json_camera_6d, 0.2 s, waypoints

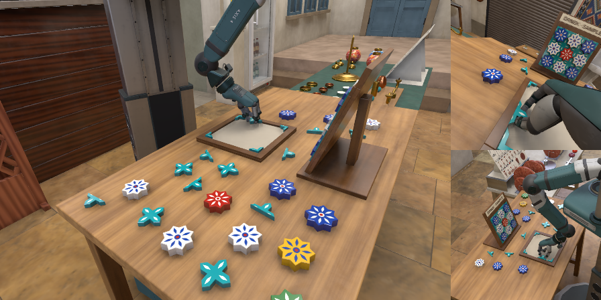R 90 -106 929, 25 69 67, 78 27 -56, 5, tips 15 33 124, 16 62 125, 6 44 69. Base. Camera 392, -4 -87 -49
{"arm": {"position": [0.090, -0.106, 0.929], "rotation": [0.571, -0.669, 0.477, 0.782, 0.266, -0.564], "gripper": 0.005, "thumb": [0.015, 0.033, 0.124], "index": [0.016, 0.062, 0.125], "middle": [0.006, 0.044, 0.069]}, "base": [0.000, 0.000, 0.000]}

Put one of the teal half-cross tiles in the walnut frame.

{"arm": {"position": [0.090, -0.106, 0.929], "rotation": [0.570, -0.669, 0.476, 0.782, 0.266, -0.563], "gripper": 0.000, "thumb": [0.016, 0.036, 0.123], "index": [0.016, 0.059, 0.125], "middle": [0.006, 0.044, 0.070]}, "base": [0.000, 0.000, 0.000]}
